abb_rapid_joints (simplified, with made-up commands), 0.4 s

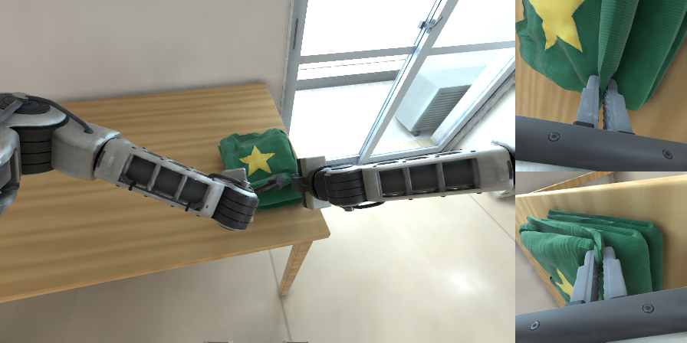R joints 78 41 -114 115 -162 53 3, 469 -101 61, 63 23 -74, -73 -15 -67, 7. L joints 78 18 -117 112 26 -83 33, 438 47 61, 68 5 -73, -72 -16 -67, 7. Torso joints 447. Base. Head 0 50. Camera 117 0 515, 64 0 -77, 0 -100 0
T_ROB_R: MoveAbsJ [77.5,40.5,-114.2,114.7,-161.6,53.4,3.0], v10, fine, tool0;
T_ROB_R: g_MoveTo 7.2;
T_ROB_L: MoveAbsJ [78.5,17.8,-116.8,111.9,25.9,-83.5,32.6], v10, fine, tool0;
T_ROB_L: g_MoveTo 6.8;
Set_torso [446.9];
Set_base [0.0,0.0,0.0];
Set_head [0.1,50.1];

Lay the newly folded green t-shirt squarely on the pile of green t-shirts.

T_ROB_R: MoveAbsJ [77.3,40.6,-114.2,114.7,-161.9,53.4,3.2], v10, fine, tool0;
T_ROB_R: g_MoveTo 5.0;
T_ROB_L: MoveAbsJ [78.3,17.9,-116.5,111.9,26.2,-83.4,32.3], v10, fine, tool0;
T_ROB_L: g_MoveTo 4.3;
